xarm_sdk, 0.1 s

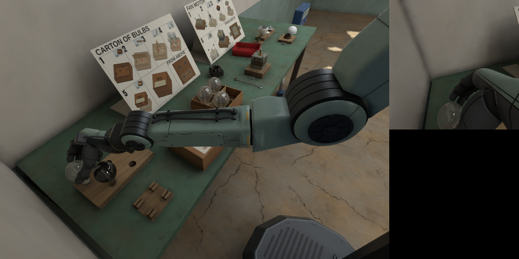R 724 362 88, 27 65 -71, 92 -38 0, 62, tips 19 15 149, 31 96 150, 8 96 150, -13 48 80. Camera 246 413 546, 46 -54 -71, -80 -60 -6
arm.set_servo_cartesian([724.4, 362.0, 87.9, -179.8, -45.1, 67.4])
arm.set_gripper_position(454)
arm.move_thumb(19.1, 15.2, 149.0)
arm.move_index(31.1, 95.6, 149.9)
arm.move_middle(7.9, 96.1, 149.6)
arm.move_ring(-13.3, 48.4, 79.7)

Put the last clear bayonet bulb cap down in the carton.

arm.set_servo_cartesian([724.4, 362.0, 88.0, -179.8, -45.1, 67.4])
arm.set_gripper_position(397)
arm.move_thumb(19.1, 17.8, 149.0)
arm.move_index(31.1, 90.6, 149.9)
arm.move_middle(7.9, 91.0, 149.6)
arm.move_ring(-13.3, 48.6, 79.5)
